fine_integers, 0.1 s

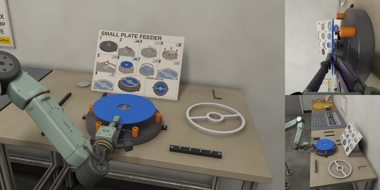R 733 -251 78, 100 0 0, 0 0 -100, 5. Base. Camera -36 -461 589, 88 14 -45, 18 -98 4
73308,-25090,7841,-12143,12070,-12050,453,0,0,0

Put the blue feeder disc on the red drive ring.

73669,-25105,7620,-12112,12055,-12064,27,10,-2,0
